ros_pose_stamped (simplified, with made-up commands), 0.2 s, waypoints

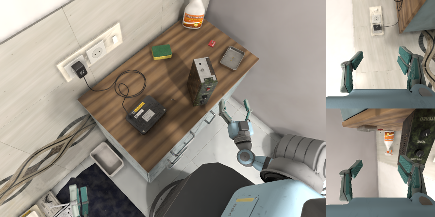R 210 -456 120, 65 -76 -2, 76 65 1, 92. L 469 166 175, 77 -64 0, 6 8 -100, 90. Camera 247 53 952, 20 -34 -92, -80 -59 4
right_pose: {position: {x: 0.2095, y: -0.4564, z: 0.1203}, orientation: {x: 0.301, y: 0.648, z: -0.288, w: 0.638}}
right_gripper: {position: 0.0922}
left_pose: {position: {x: 0.4690, y: 0.1662, z: 0.1751}, orientation: {x: -0.271, y: 0.655, z: -0.623, w: 0.331}}
left_gripper: {position: 0.0896}

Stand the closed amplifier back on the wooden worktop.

right_pose: {position: {x: 0.1825, y: -0.4920, z: 0.1241}, orientation: {x: 0.334, y: 0.628, z: -0.321, w: 0.625}}
left_pose: {position: {x: 0.4692, y: 0.1661, z: 0.1749}, orientation: {x: -0.268, y: 0.656, z: -0.624, w: 0.329}}
